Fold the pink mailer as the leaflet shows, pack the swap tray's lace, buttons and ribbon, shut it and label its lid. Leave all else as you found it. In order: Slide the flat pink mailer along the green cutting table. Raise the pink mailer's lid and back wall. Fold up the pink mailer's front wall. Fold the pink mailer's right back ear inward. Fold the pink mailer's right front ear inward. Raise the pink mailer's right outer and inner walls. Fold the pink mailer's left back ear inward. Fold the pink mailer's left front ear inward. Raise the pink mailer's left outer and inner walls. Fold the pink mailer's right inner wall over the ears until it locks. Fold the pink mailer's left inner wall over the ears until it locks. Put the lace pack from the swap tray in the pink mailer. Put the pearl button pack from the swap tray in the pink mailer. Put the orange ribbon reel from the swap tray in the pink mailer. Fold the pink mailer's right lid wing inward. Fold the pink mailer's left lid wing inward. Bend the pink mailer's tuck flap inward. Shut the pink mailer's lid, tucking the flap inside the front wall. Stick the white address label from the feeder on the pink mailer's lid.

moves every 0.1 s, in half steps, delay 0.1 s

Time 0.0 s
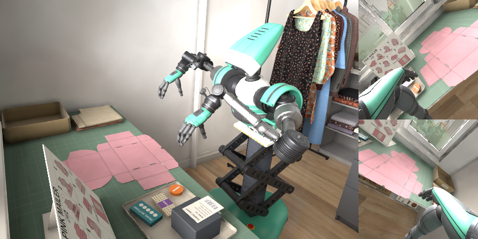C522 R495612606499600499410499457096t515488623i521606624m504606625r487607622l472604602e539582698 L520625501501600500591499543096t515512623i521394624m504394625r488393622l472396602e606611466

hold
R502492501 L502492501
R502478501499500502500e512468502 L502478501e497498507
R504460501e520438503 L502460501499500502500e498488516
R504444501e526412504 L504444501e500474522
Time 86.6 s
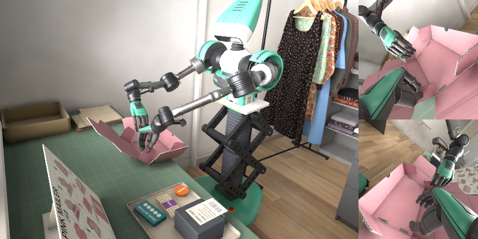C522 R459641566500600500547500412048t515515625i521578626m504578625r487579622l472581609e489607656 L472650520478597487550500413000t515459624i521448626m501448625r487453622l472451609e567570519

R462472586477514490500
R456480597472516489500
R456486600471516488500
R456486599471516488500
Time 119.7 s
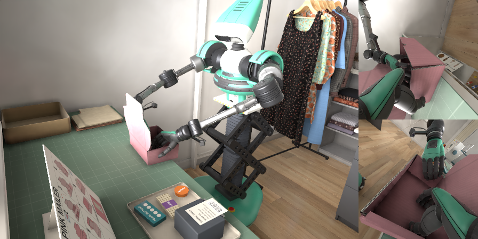C522 R463663560500600499545499410051t515514625i521580625m504580625r488580622l473582609e487602653 L484658526437570466544497410028t515472623i521425625m504433625r488434622l472432610e592575507

L501504490499498502500t501492499i500507499m501506499r500502500l500502500
L499504492499498502500t500492498i500508498m501507498r500503500l500503500
Rt498505499 L499504492t500492498i500508499m500508498r500503500
L499502492499500502500t501492498i500507499m500509497r500503500l500503500
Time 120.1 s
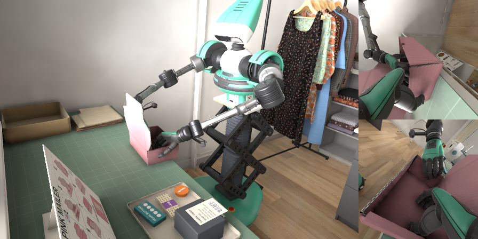C522 R463663560500600499545499410051t515514625i521580626m504579626r488580622l473582609e487602653 L485659525436569465545496411018t515466622i521431624m504436625r488437622l472435610e593576507

L499502492503500503500t501491498i500507499m500509497
L499500492507498504500t501490497i500508498m500510497r500502500l500502500
Rt499505500i500498500 L499498492510498506500t501489496i499509498m500511496l500502500
L499498492512500508500t502488496i499510498m501512496r500502500
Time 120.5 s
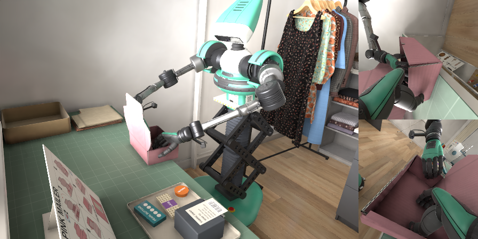C522 R463663560500600498544498410051t515514624i521580626m504580626r488580622l473582609e487602653 L485659525435568467545500411016t515465623i521431625m503436626r488440622l472438610e596580507

L499496492512500508500t502487496i499510498m501512496
L499496492513500506500t502485495i500510497m501513495l500501500
L499496492509498505500t502484494i500511497m501514494r500504498
Rt499506500 Lt502482493i500511497m501515494r500505498l500502500
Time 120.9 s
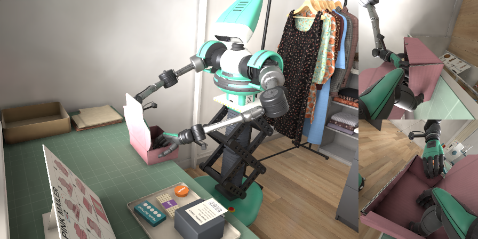C522 R463663560500600498545498411051t515514624i521580626m504580625r488580622l473582609e487602653 L485658525432568473544509411014t515465623i521433625m504437627r488440622l472439610e600587507

Lt502481493i500512497
Ri500497500m500499500 Lr501504499
Lt502479492i499512497m500516493
Lt502478491i499513496
Lt502477490m500517492
hold
Ri501496499 Lt502475489i499515495r500505498
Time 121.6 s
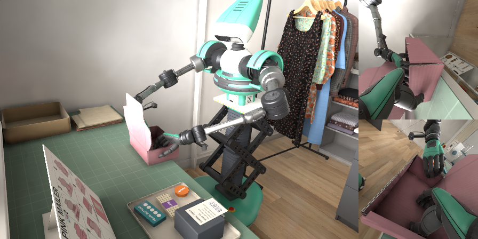C522 R463663560500600498545499411051t515514624i521580625m504580625r488580622l473582609e487602653 L485658524431567473545510411014t516464623i521434625m505437627r488441622l472441610e600587507

hold
L498496493507500504500t503474488i499516495m500518491
Ri500498500m500498500 L499494492510498506500t503473487
L498494490509498505500t503470486i499518494m501520491l500501500
L497494492
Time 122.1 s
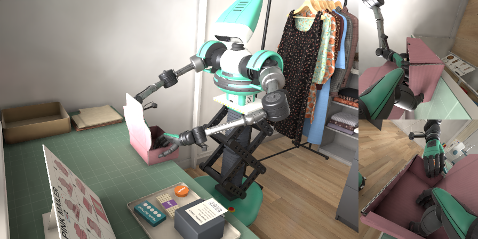C522 R463663560500600499545499411050t515514624i522577625m504580625r488580622l473582609e487602652 L485658524430567476544514411013t515464623i521435625m504438627r487440622l472441610e602590508

Ri499500501m500498501 Lt504469485i499518494m500521490r501507498
Lt503468483
hold
Ri499501501m500497501
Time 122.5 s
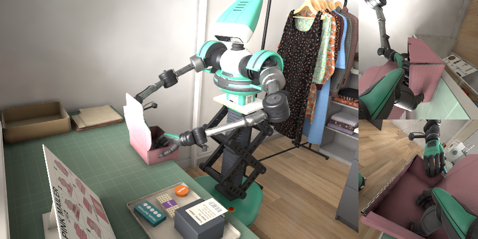C522 R463663560500600499545499411050t514514624i521577625m504580625r488580622l473582609e487602652 L485658525430567476544515411012t516465623i520436625m503438627r487441622l472442610e602590508

Rt500505499
hold
Ri499502500 Lt504468485m503519491r501507497
Rt501504500i499503500m501497500 L495502493496498499500t502475489i500514495m503517492r501506498
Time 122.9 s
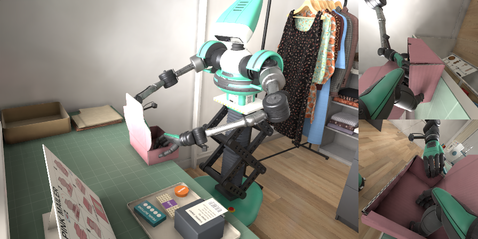C522 R463663560500600498545498411048t514515624i521577626m503580626r488580622l473582609e487602653 L485658525430567476544514411012t515464623i520435625m502438627r487441622l472442610e602590508

L495512493491498495500t501479492i500511496m503516492
Rt501503500i500504500 L495522496488498492500t501483494i500509497m502515493r500505498
L495532496485498490500t500485495i500508498m501514494r500504499
L495542496484498488500t500487495i501507498r500502499
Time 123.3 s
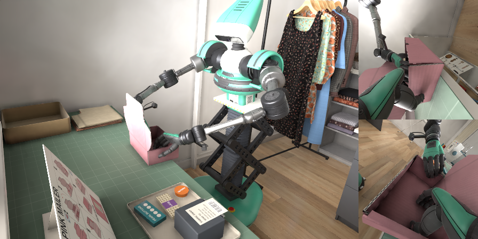C522 R463663560500600498545498411048t514516624i521578625m504580625r488580622l473582609e487602652 L485658525432567470544506411013t515466623i520435625m504439626r487443621l472442610e599586507

L497552495485498487500t501486495i501508498m500510497r500502499
Rt502501501i500504501 L497550492489498488500t502486496
Rt503501501 L499540489t504485496i500508498
Rt503500501 Lm502509497
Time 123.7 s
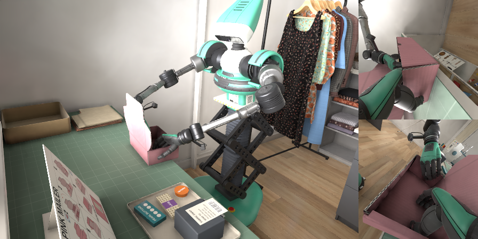C522 R463663560500600498545498411047t514517624i520579625m504579625r488580622l473582609e487602653 L484661525434566464545497411017t512469624i520434625m503439626r487444621l472442610e593581507

Rt503499501i501504500
Rt503498501 Lt504485496
Rt504497501 Lr501500500
Rm499500500
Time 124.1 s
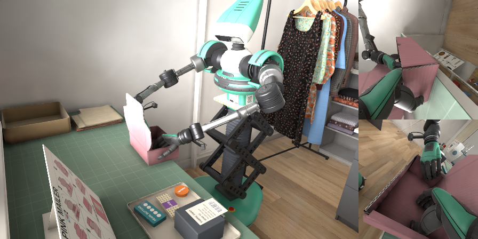C522 R463663560499600498545499411046t514517624i521579625m504578625r488580622l473582609e487602652 L484661525434566464545497411018t512469624i520434625m504439627r487444621l472442610e593581507

Rt504496501 Li500508498
Rt504495500m500501500 L501538487
L501542487
Rt505494500i501503501m500502500
hold
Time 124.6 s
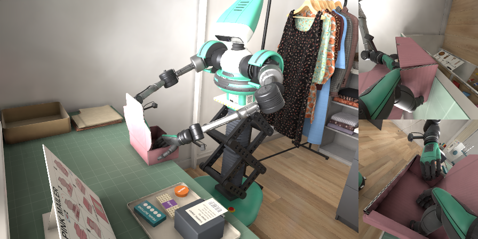C522 R463663560499600499545499411047t514517624i521579625m504577625r488580622l473582609e487602652 L484662525434566465545497411019t512470624i520434625m504438627r488443621l472442610e593582508

Rt505493501
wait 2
L503540487
Rt504493500 L503542487
hold
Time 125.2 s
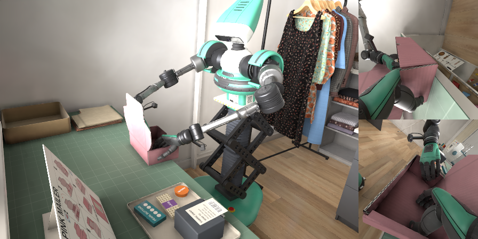C522 R463663560500600498545498411049t515516624i521579625m504579625r488580622l473582609e487602652 L484662525434567465545497411019t512470624i520433625m504438627r488443621l472442610e593582508

L503542487
hold
Rt503495501i501505500
Rt502495501
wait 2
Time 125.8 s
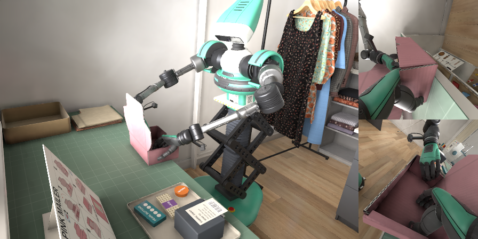C522 R463663560500600498545499411050t516514624i521579625m504579625r488580622l473582609e487602652 L484662525435567465545497411019t511470624i520433625m504438627r488442621l472442610e593582508

L503544487
L503546487
Rt501494500i502504501
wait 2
L502532486t506475492i501513497m501513496r500502499
